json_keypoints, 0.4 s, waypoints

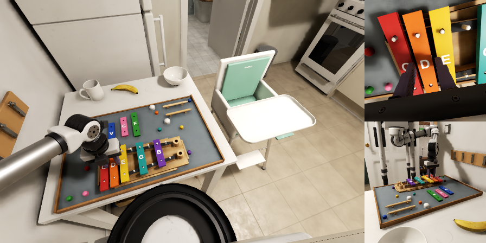R 526 218 78, 0 0 -100, 16 -99 0, 35. Base. Camera 245 -11 645, 61 -9 -79, -14 -99 0
{"arm": {"points": [527.1, 217.2, 197.6, 522.0, 244.6, 77.7, 531.0, 190.7, 77.5]}, "base": [0.0, 0.0, 0.000]}

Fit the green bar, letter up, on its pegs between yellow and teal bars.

{"arm": {"points": [674.3, 171.6, 199.8, 668.6, 203.3, 80.0, 678.9, 141.4, 79.6]}, "base": [-0.1, 0.0, 0.000]}
